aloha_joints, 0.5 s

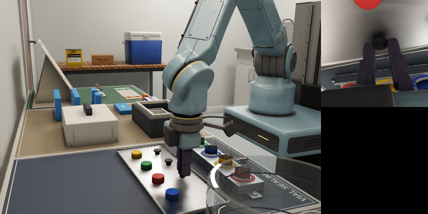R joints -34 49 0 94 -11 44 23, 519 311 28, 0 -1 -100, 0 -100 1, 16. Torso joints 503. Camera 778 871 308, -33 -91 -23, -94 34 1
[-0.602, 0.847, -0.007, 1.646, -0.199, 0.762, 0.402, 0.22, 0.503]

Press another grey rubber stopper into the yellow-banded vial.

[-0.691, 0.656, -0.015, 1.845, -0.189, 0.752, 0.481, 0.00, 0.503]
